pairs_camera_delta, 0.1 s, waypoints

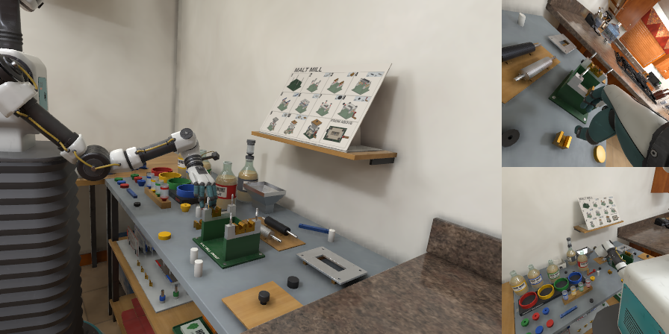R -155 133 1080, -3 100 6, 60 6 -80, 36, tips 15 21 125, 24 72 125, 6 73 125, -10 40 66, -21 39 59. Base. Camera 471, 8 -97 -22

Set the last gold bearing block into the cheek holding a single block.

position x=-4 y=+4 z=+3 rotation rx=-0.2 ry=+0.1 rz=+0.2 grip=+1 thumb thumb_x=+0 thumb_y=+0 thumb_z=+0 index index_x=+0 index_y=-1 index_z=+0 middle middle_x=+0 middle_y=+0 middle_z=+0 ring ring_x=+0 ring_y=+0 ring_z=-1 little little_x=+0 little_y=+0 little_z=+0 | base forward=+0 left=+0 turn_left=-0.1
